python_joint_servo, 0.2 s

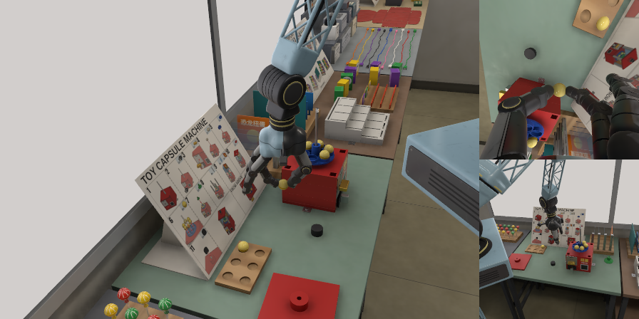R joints -8 52 33 121 -78 32 40, 523 303 143, 11 -5 -99, 43 90 0, 20, tips 0 -22 175, 30 95 176, 0 21 177, -30 94 177. Torso joints 696. Camera -342 672 785, 82 -24 -52, -32 -94 -7
arm.servo_j([-0.145, 0.903, 0.577, 2.113, -1.362, 0.556, 0.691])
arm.gripper.move(0.020)
arm.move_thumb(0.000, -0.022, 0.175)
arm.move_index(0.030, 0.095, 0.176)
arm.move_middle(0.000, 0.021, 0.177)
arm.move_ring(-0.030, 0.094, 0.177)
torso.move(0.696)

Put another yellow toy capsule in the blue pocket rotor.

arm.servo_j([-0.112, 0.864, 0.555, 2.099, -1.298, 0.578, 0.745])
arm.gripper.move(0.005)
arm.move_thumb(0.000, 0.002, 0.164)
arm.move_index(0.030, 0.094, 0.176)
arm.move_middle(0.000, -0.017, 0.158)
